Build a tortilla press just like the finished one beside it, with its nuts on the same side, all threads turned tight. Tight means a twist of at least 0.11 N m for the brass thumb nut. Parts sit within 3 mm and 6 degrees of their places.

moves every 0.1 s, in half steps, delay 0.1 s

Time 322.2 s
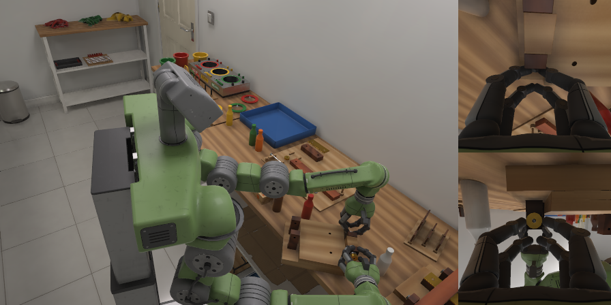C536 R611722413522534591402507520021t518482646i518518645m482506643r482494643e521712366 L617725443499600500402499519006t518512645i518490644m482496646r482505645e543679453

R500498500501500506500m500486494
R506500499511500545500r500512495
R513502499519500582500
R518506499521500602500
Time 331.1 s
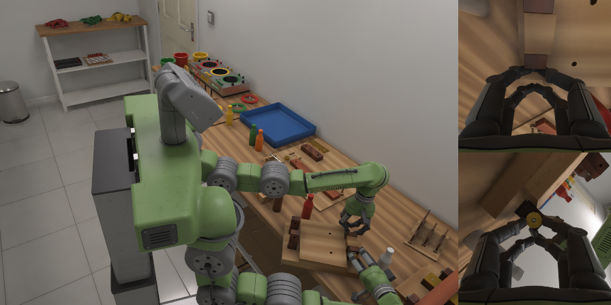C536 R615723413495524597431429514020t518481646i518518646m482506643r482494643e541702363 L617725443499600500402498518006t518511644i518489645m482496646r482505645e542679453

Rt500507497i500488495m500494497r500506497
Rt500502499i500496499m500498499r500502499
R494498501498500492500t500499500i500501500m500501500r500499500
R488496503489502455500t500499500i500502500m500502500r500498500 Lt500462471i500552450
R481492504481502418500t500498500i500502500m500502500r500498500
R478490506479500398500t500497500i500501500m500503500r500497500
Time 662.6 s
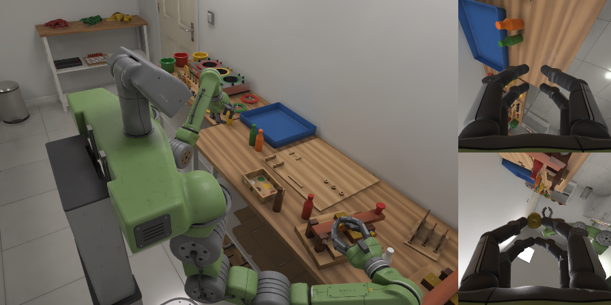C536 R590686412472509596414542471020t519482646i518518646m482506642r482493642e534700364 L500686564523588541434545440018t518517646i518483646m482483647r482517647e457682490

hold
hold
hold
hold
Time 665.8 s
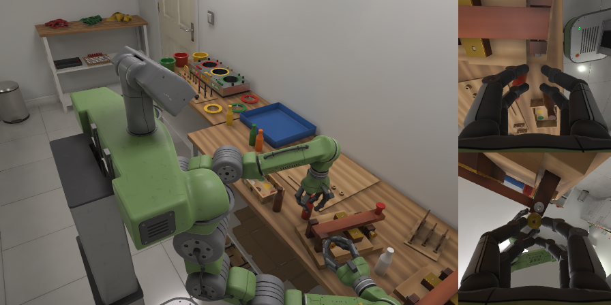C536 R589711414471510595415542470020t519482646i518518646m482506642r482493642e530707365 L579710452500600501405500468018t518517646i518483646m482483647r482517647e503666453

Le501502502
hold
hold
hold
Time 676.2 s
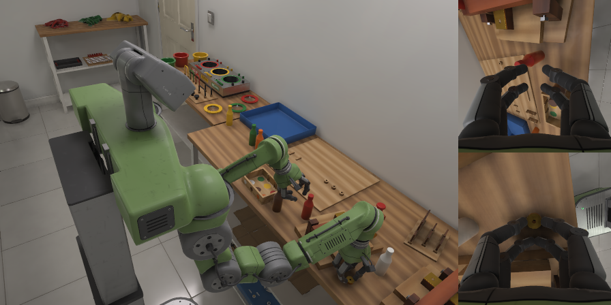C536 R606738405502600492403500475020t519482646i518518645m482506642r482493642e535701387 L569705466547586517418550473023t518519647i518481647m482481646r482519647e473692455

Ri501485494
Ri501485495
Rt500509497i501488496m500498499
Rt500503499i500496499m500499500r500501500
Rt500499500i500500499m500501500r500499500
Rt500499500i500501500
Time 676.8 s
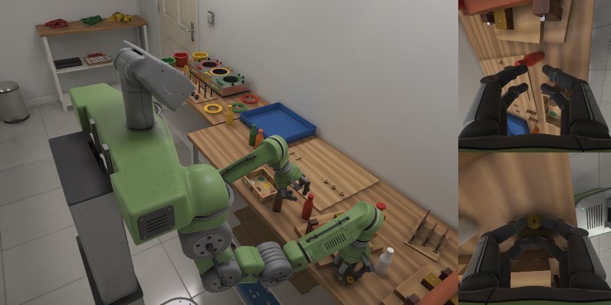C536 R606738405502600492403500475021t519481646i518519646m482507642r482493642e535701387 L569705466547586516418550473023t518519647i518481647m482481646r482519647e473692455

Rt500498500i500501500m500502500r500498500
Rt500498500i500502500m500503500r500497500
Rt500494500i500506500m500509502r500491502
Ri500507500m500513503r500487503
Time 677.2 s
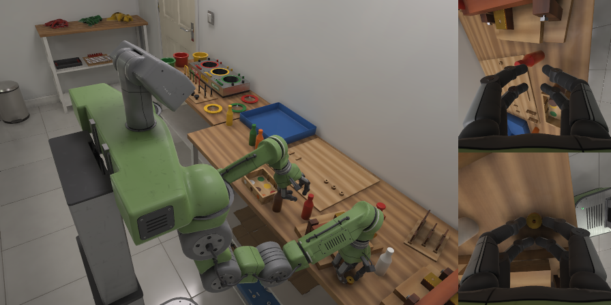C536 R606738405502600492403500475026t519479647i518521646m482509642r482490642e535701387 L569705466547586516418550473023t518519647i518481647m482481646r482519647e473692455

Ri500504501m500513504r500487504
Rm500510503r500491503
R497496499t500498500i500502501m500508502r500493502
R497484499t500496500i500504500m500508501r500492501
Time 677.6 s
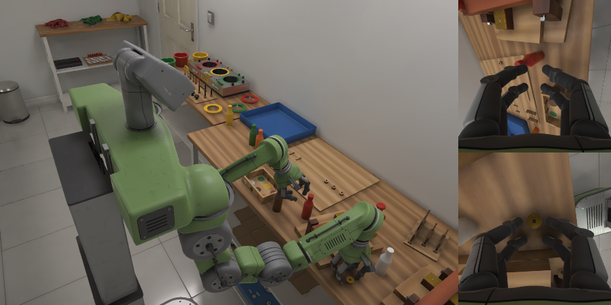C536 R606738405502600492403500475036t519474647i518526647m482523646r482477646e535701387 L569705466547586516418550473023t518519647i518481647m482481646r482519647e473692455

R496470500i500504500
R497464502m500504500
R497470502
R497482499
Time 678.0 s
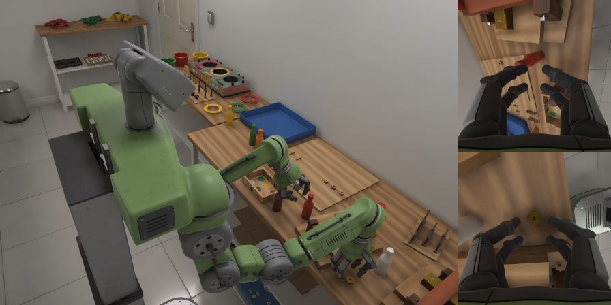C536 R606732405502600492403500475044t519470647i518530647m482530647r482470647e536696387 L569705466547586517418550473023t518519647i518481647m482481646r482519647e473692455

R497492499e500484500 Le503502501
hold
hold
hold
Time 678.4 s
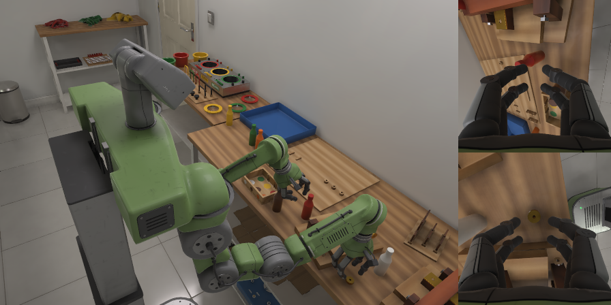C536 R606731405502600492403500475044t519470647i518530647m482530647r482470647e536694387 L569705466547586516418550473023t518519647i518481647m482481646r482519647e473692455

hold
hold
R497488499 L498488501
R497470499e503474501 L498472501e501470502
R498456501e501458502 L497456502e498454501
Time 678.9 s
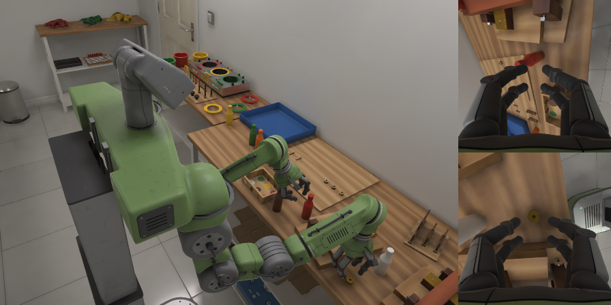C536 R606730405502600492403500475044t519470647i518530647m482530647r482470647e536692387 L569703466548586516418550473023t518519647i518481647m482481646r482519647e474689455

R497450502e501450502 L496450500e501450502
R496454500e501456502 L496456500e501454502
R497464499e501466502 L497466499e501464502
R497480499 L498482501
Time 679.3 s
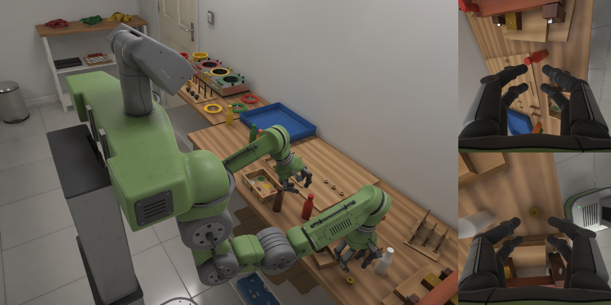C536 R606720405502600492403500475044t519470647i518530647m482530647r482470647e536683387 L569694466547586517418550473023t518519647i518481647m482481646r482519647e473680455

hold
R498498501
hold
hold
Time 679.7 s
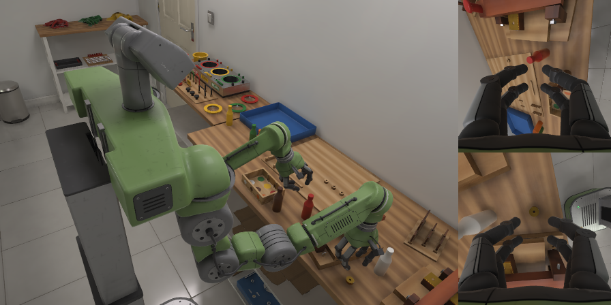C536 R606719405502600492403500475044t519470647i518530647m482530647r482470647e536682387 L569692466547586516418550473023t518519647i518481647m482481646r482519647e473679455

R494498501500520500500
R493500500500542500500
R491500501502560499500
R488498500502572499500
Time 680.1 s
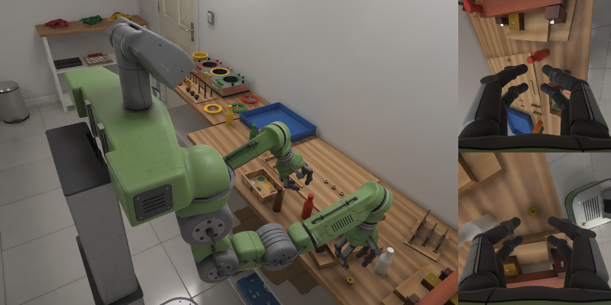C536 R605719405500600492400500502044t519470647i518530647m482530647r482470647e535680386 L569692466547586516418550473023t518519647i518481647m482481646r482519647e473679455

R487498501502578499500
R485500502502578499500
R485500502502578499500
R482502501502578499500
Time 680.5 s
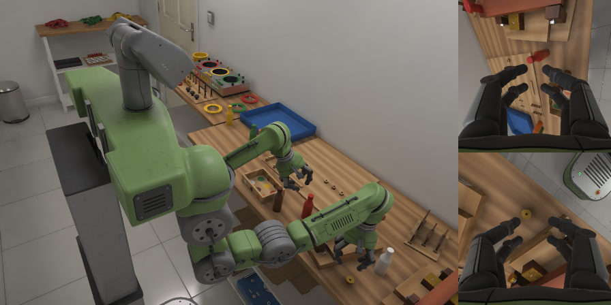C536 R602720406496600494417500556044t519470647i518530647m482530647r482470647e533676385 L569692466547586516418550473023t518519647i518481647m482481646r482519647e473679455

R483500503502578499500
R481500504502580499500
R481500504501580497500
R480500505501578497500
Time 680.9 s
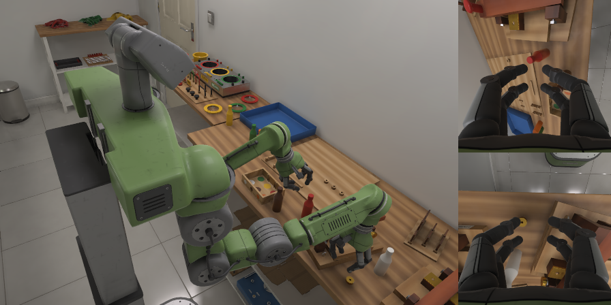C536 R599720406495600498456500590044t519470647i518530647m482530647r482470647e530673384 L569692466547586516418550473023t518519647i518481647m482481646r482519647e473679455

R478500506502578499500
R478500506502578499500
R480500505499578498500
R480502505499580498500
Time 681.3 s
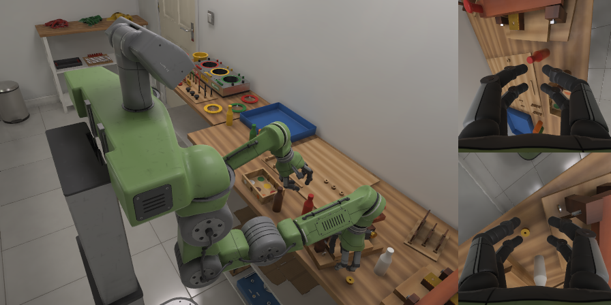C536 R595720407496600501512500599044t519470647i518530647m482530647r482470647e525670383 L569692466547586516418550473023t518519647i518481647m482481646r482519647e474679455

R477502509500580500500
R478502511500578500500
R478500511499578498500
R477502509499580498500
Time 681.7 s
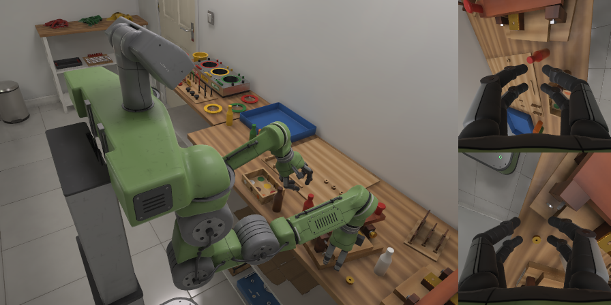C536 R591721409498600502565500576044t519470647i518530647m482530647r482470647e520668382 L569692466547586516418550473023t518519647i518481647m482481646r482519647e474679455

R478502511499580498500
R481502511499578498500
R481502511499578498500
R481502511500580500500
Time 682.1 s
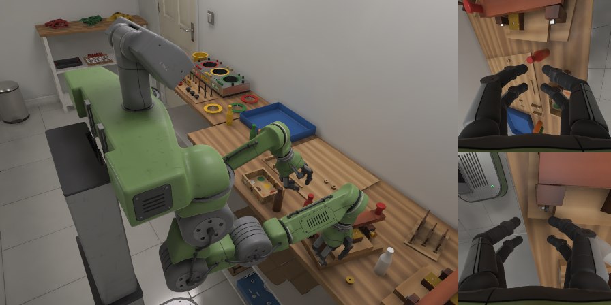C536 R588722411500600501596499527044t519470647i518530647m482530647r482470647e516671382 L569692466547586516418550473023t518519647i518481647m482481646r482519647e474679455

R480502514498580501500
R481502516498578501500
R481504516500574500500
R482504517500564500500
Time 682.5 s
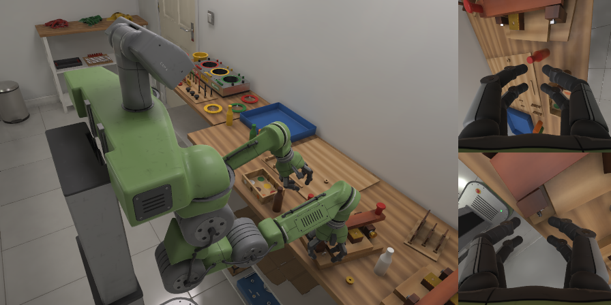C536 R584723414500600500595500469044t519470647i518530647m482530647r482470647e514672382 L569692466547586516418550473023t518519647i518481647m482481646r482519647e474679455

R482506525500540500500
R482506529
R486504520
hold
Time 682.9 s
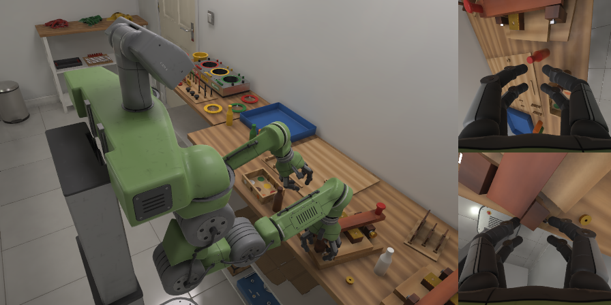C536 R581724420500600500585500447044t519470647i518530647m482530647r482470647e513673384 L569692466547586516418550473023t518519647i518481647m482481646r482519647e474679455

hold
hold
hold
hold
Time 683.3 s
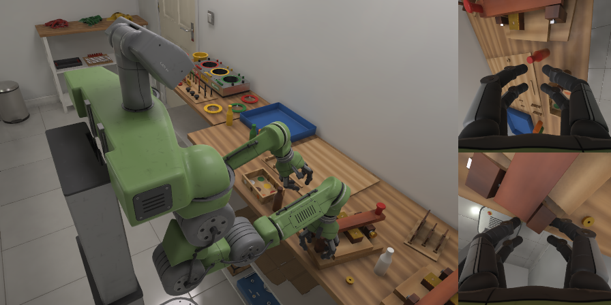C536 R580724420500600500585500447044t519470647i518530647m482530647r482470647e513673384 L569692466547586516418550473023t518519647i518481647m482481646r482519647e474679455

R498500501
Re514550508
R500500500
hold
R497498499
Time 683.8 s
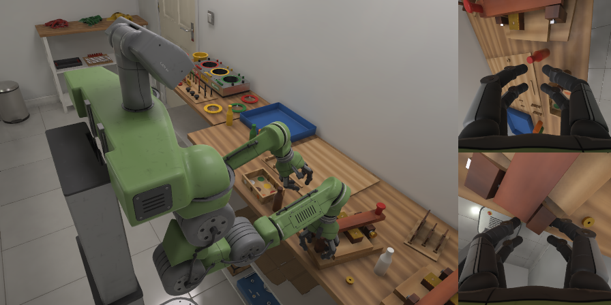C536 R581725420500600500585500447044t519470647i518530647m482530647r482470647e513673384 L569692466547586516418550473023t518519647i518481647m482481646r482519647e474679455

hold
hold
R496504505
R493510509e503516505 Le501498502
R493512509e503520505 Le500496500
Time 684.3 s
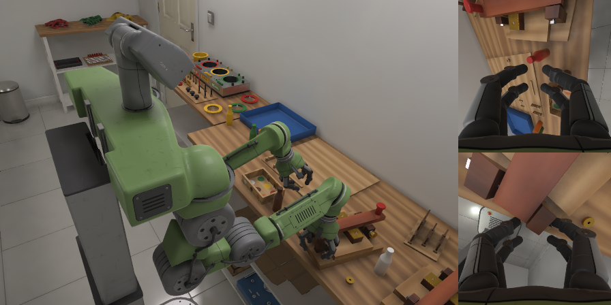C536 R580725420500600500585500447044t519470647i518530647m482530647r482470647e513674384 L569692466548586516418550473023t518519647i518481647m482481646r482519647e473679455

R494510506
R496506505500500500500
R497508502
R499504498
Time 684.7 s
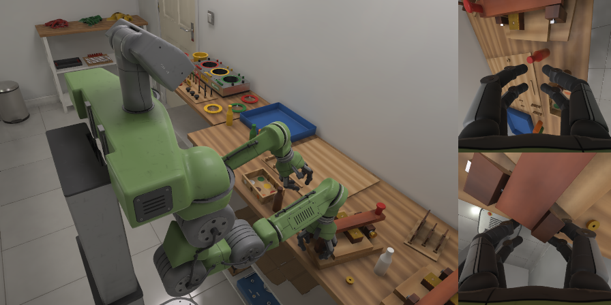C536 R580728422500600500585500447044t519470647i518530647m482530647r482470647e513676384 L569692466547586516418550473023t518519647i518481647m482481646r482519647e473679455

R499500494
R500498493
R500498493
R500498493
